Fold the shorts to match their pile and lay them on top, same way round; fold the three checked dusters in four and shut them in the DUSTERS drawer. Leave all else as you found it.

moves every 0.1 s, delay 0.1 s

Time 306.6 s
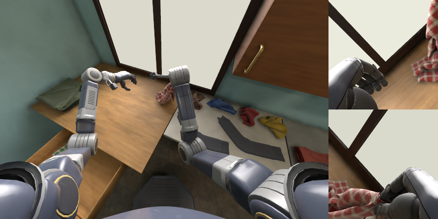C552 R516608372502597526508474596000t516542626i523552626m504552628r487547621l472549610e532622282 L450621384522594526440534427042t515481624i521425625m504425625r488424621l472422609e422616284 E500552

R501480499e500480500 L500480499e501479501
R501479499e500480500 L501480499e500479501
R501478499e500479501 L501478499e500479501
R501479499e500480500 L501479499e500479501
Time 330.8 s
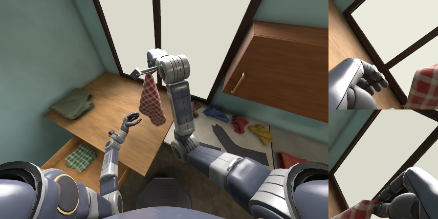C552 R489576360482585550471447579000t516543626i523552626m504552628r487547621l472549610e525615284 L460661352588498548548500412036t515478624i521427625m504426625r488427621l472424609e452639235 E500552

L516499512501504499500i500499500
L516499512501504499500
L516499511501503498500
L513499509501502498500
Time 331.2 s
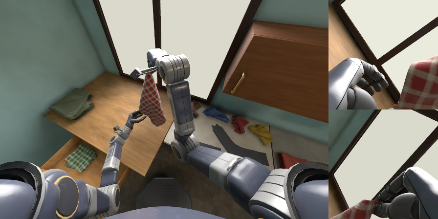C552 R489576360482585550471447579000t516543626i523552626m504552628r487547621l472549610e525615284 L467661357591495542542500409037t515479624i521427625m504426625r488427621l472424609e448639241 E500552

L509499506501502499500
hold
hold
hold
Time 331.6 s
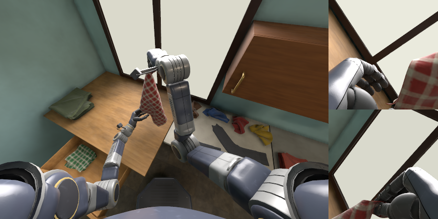C552 R489576360482585550471447579000t516543626i523552626m504552628r487547621l472549610e524615284 L471661360592493539539500408037t515479624i521427625m504426625r488427621l472424609e446639245 E500552

hold
hold
hold
hold
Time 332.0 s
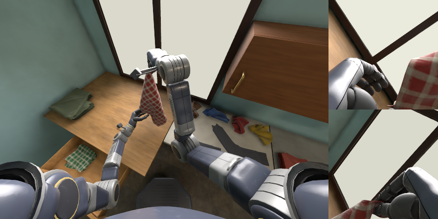C552 R489576360482585550471447579000t516543626i523552626m504552628r487547621l472549610e525615284 L471661360592493539539500408037t515479624i521427625m504426625r488427621l472424609e447639245 E500552

hold
hold
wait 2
L504499501
L507499503
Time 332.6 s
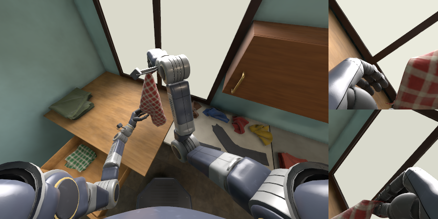C552 R489576360482585550471447579000t516543626i523552626m504552628r487547621l472549610e525615284 L471661360592493539540500408037t515479624i521427625m504426625r488427621l472424609e447639245 E500552

L510499504
L512499505
L513499506
L513499506
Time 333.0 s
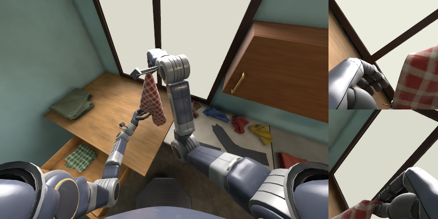C552 R489576360482585550471447579000t516543626i523552626m504552628r487547621l472549610e525615284 L474661362592493539539501408037t515479624i521427625m504426625r488427621l472424609e446638247 E500552

L513498506
L512498506
L510499504
L507499503
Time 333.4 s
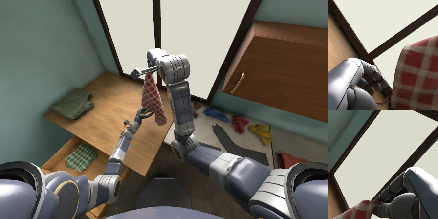C552 R489576360482585550471447579000t516543626i523552626m504552628r487547621l472549610e524615284 L480660366592493539539501408037t515479624i521427625m504426625r488427621l472424609e446638250 E500552

L504499501
hold
hold
hold
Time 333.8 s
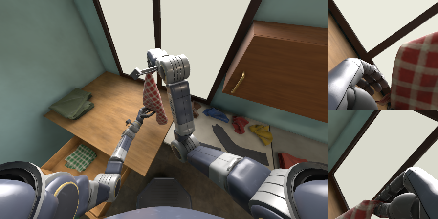C552 R489576360482585550471447579000t516543626i523552626m504552628r487547621l472549610e524615284 L482660367592493539540500408037t515479624i521427625m504426625r488427621l472424609e447638251 E500552

hold
hold
hold
hold
hold
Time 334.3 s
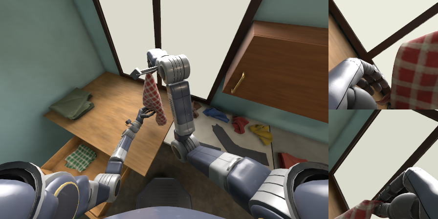C552 R489576360482585550471447579000t516543626i523552626m504552628r487547621l472549610e525615284 L482660367592493539540500408037t515479624i521427625m504426625r488427621l472424609e447638251 E500552

hold
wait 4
Lt500496500i500504500m500505500r500505500l500504500
hold
Li500504500r500505500l500504500
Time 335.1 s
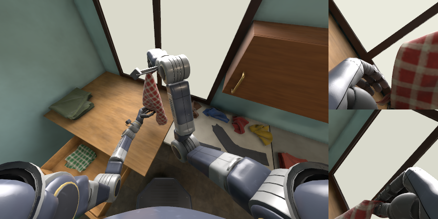C552 R489576360482585550471447579000t516543626i523552626m504552628r487547621l472549610e525615284 L482660367592493539540500408034t515477624i521429625m504429625r488429622l472426609e447638251 E500552

Lt500497500i500504500m500505500r500505500l501505500
Lt500497500i500504500r500505500l501505500
Li500504500m500505500r500505500l500505500
Lt500497500i500504500m500505500r500505500l500505500
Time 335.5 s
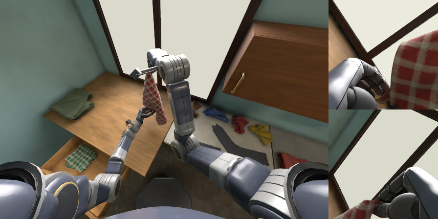C552 R489576360482585550471447579000t516543626i523552626m504552628r487547621l472549610e525615284 L482660367592493539540500408024t515474624i521434625m504434625r488435622l473432609e447638251 E500552

Lt500497500i500504500m500505500r500505500l500505500
Lt500497500i500504500m500505500r500505500l500506500
Lt500496500i500504500m500505500r500505500l500506500
Lt500496500i500504500m500505500r500505500l500506500
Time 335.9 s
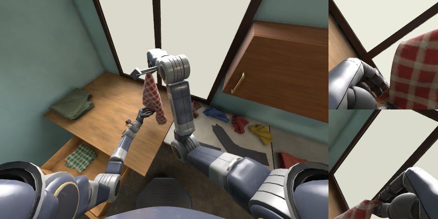C552 R489576360482585550471447579000t516543626i523552626m504552628r487547621l472549610e525615284 L482660367592493539540500408016t515471624i521439625m504440625r488441622l472438610e447638251 E500552

Lt500496500i500504500m500505500r500505500l500506500
Lt500496500i500504500m500505500r500505500l500506500
Lt500496500i500505500m500505500r500505500l500506500
Lt500496500i500505500m500505500r500505500l500506500
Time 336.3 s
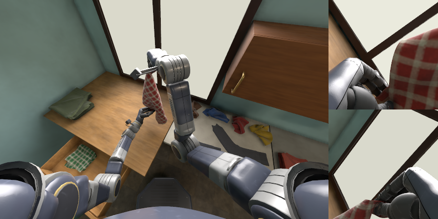C552 R489576360482585550471447579000t516543626i523552626m504552628r487547621l472549610e525615284 L482660367592493539540500408006t515466624i521443625m504446625r488447622l472446610e447638251 E500552

Lt500496500i500505500m500505500r500505500
Lt500496500i500505500m500505500
Lt500495500i500505499
Lt500494500i500506499
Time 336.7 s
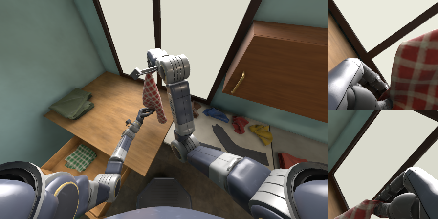C552 R489576360482585550471447579000t516543626i523552626m504552628r487547621l472549610e525615284 L482660367592493539540500408000t515463625i521448626m504452626r488453622l472451610e447638251 E500552

Lt500493499
Lt501487496i499508497m500504498
Lt502473488i498516493m500508495
Lt504461479i497522489m501511493
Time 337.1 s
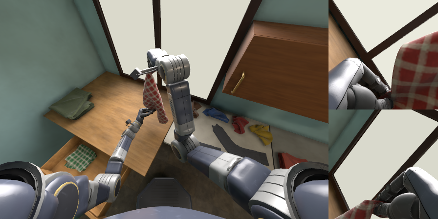C552 R489576360482585550471447579000t516543626i523552626m504552628r487547621l472549610e525615284 L482660367592493539540500408000t515462626i521449626m504453626r488453622l472451610e447638251 E500552

Lt505460478i497522489
hold
hold
Lt506468481
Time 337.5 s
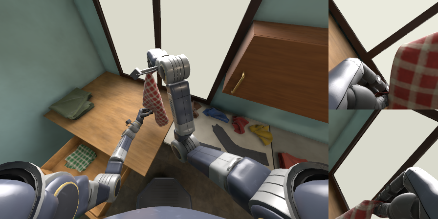C552 R489576360482585550471447579000t516543626i523552626m504552628r487547621l472549610e524615284 L482660367592493539539500408000t514455623i523448626m504454624r488453622l472451610e447638251 E500552

hold
hold
hold
hold
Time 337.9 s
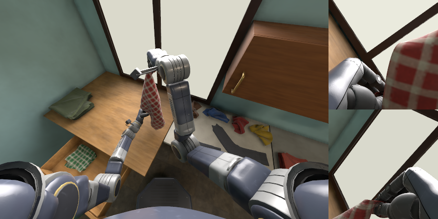C552 R489576360482585550471447579000t516543626i523552626m504552628r487547621l472549610e525615284 L482660367592493539539501408000t514454623i523448626m504454624r488453622l472451610e447638251 E500552

hold
hold
hold
hold
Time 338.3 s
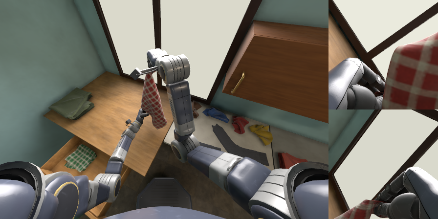C552 R489576360482585550471447579000t516543626i523552626m504552628r487547621l472549610e524615284 L482660367592493539539500408000t514454623i523448626m504453625r488453622l472451610e447638251 E500552

hold
hold
hold
hold
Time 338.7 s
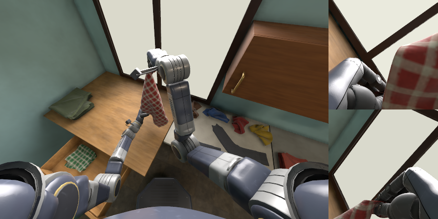C552 R489576360482585550471447579000t516543626i523552626m504552628r487547621l472549610e525615284 L482660367592493539539500408000t514454622i523448626m504453625r488453622l472451610e447638251 E500552

hold
hold
hold
hold
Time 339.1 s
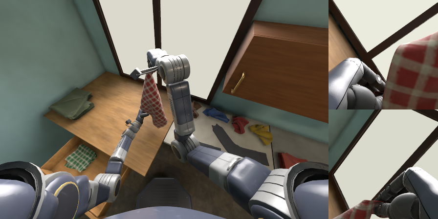C552 R489576360482585550471447579000t516543626i523552626m504552628r487547621l472549610e525615284 L482660367592493539539500408000t514454622i523448626m504453625r488453622l472451610e447638251 E500552

hold
Lt506469482
hold
hold
hold
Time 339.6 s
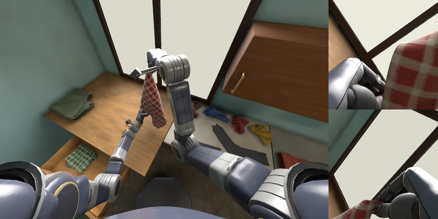C552 R489576360482585550471447579000t516543626i523552626m504552628r487547621l472549610e525615284 L482660367592493539539500408000t514453622i523448626m504453625r488453622l472451610e447638251 E500552

hold
hold
hold
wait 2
R501499498500496500500 L500498500
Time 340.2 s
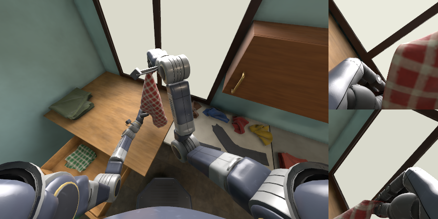C552 R489576360482585550471447579000t516543626i523552626m504552628r487547621l472549610e524615284 L482660367592493539539500408000t514453622i523448626m504453625r488453622l472451610e447638251 E500552

R501499498500492500500 L501498501
R502500498500489500500 L501497502
R503500498500486500500 L501497502
R503499498500484500500 L501497502
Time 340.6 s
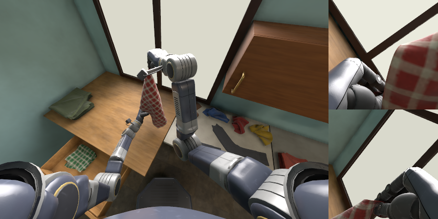C552 R489576360476585547460447575000t516543626i523552626m504552628r487547621l472549610e526615285 L482660368592493539540500408000t514453622i523448626m504453625r488453622l472451610e446638251 E500552

R502499498500484501500 L501497502
R502499498500484501500 L501497503
R502499498500485500500 L501497503
R502499498500485500500 L501496503
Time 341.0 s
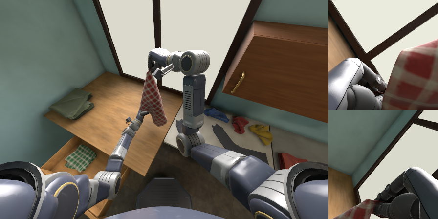C552 R489576359465585540443447563000t516543626i523552626m504552628r487547621l472549610e530614288 L482659369592493539539501408000t514453622i523448626m504453625r488453622l472451610e446637253 E500552

R501500498500484500500 L501497503
R501499497500484500500 L501497502
R502499498500485500500 L501497502
R502500498500485500500 L501497502
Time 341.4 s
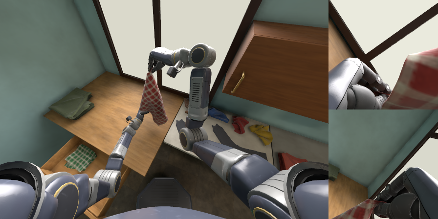C552 R489576358456585530430447547000t516543626i523552626m504552628r487547621l472549610e533612292 L482658371592493539540500408000t514453622i523448626m504453625r488453622l472451610e446637254 E500552

R501499498500484500500 L501497503e495498505
R501499495500484500500 L500495504501501502500
R501499492499485500500 L497493505502502504500
R499499486499485500500 L496489507504505507500
